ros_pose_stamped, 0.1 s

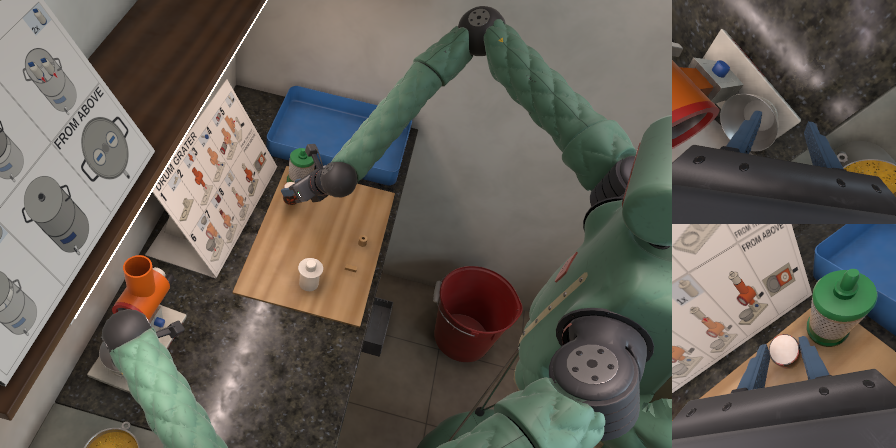R 830 -224 80, 66 -24 -71, -34 -94 0, 41. L 877 394 92, 11 -20 -97, -61 76 -22, 60. Camera 356 923 1389, 19 -63 -76, -91 -40 10
right_pose: {position: {x: 0.8300, y: -0.2239, z: 0.0799}, orientation: {x: 0.910, y: -0.159, z: 0.376, w: 0.068}}
right_gripper: {position: 0.0414}
left_pose: {position: {x: 0.8767, y: 0.3941, z: 0.0921}, orientation: {x: -0.328, y: 0.938, z: -0.112, w: 0.020}}
left_gripper: {position: 0.0603}

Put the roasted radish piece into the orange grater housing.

right_pose: {position: {x: 0.8358, y: -0.1951, z: 0.1123}, orientation: {x: 0.913, y: -0.143, z: 0.377, w: 0.062}}
right_gripper: {position: 0.0398}
left_pose: {position: {x: 0.8330, y: 0.3640, z: 0.0906}, orientation: {x: -0.383, y: 0.914, z: -0.134, w: -0.008}}
left_gripper: {position: 0.0612}
